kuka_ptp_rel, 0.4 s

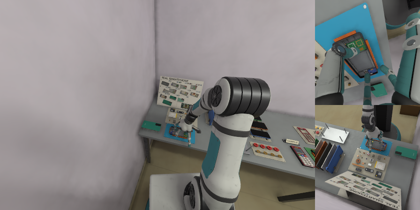R joints 9 22 125 17 35 -111, 477 -22 40, 1 17 -99, 3 99 17, 72, tips 0 -44 146, 112 -37 129, 25 36 146, -26 36 146, -113 -37 129. Torso joints 633. Base. Camera 25 184 780, 73 -2 -69, -3 -100 0

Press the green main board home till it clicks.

PTP_REL {A1 -0.05, A2 0.24, A3 -0.05, A4 -0.05, A5 -0.06, A6 -0.44}
GRIP(71.7)
SET_index({index_x -0.2, index_y 0.2, index_z 1.3})
